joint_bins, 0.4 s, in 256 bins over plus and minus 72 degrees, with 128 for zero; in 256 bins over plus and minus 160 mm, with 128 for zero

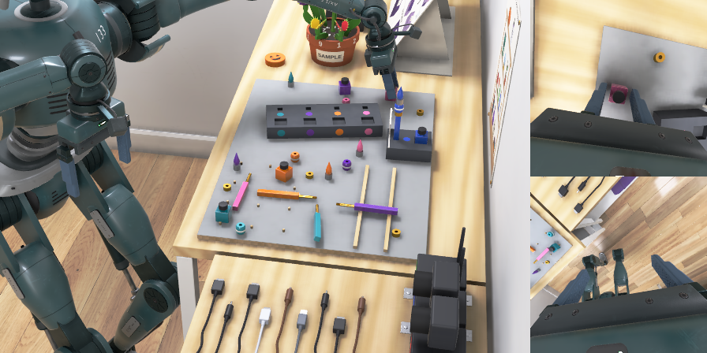R joints 129 50 -101 114 -60 97 -116, 368 -194 1089, 0 0 -100, 0 -100 0, 110. L joints 100 78 -124 52 -71 56 -6, 428 712 840, 26 12 -96, 41 -91 0, 42. Torso joints 345. Base. Camera 1330 -985 1967, -49 64 -59, 80 60 -1

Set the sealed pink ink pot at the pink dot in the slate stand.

128 128 128 128 128 128 128 255 128 128 128 128 128 128 128 4 128 128 128 128
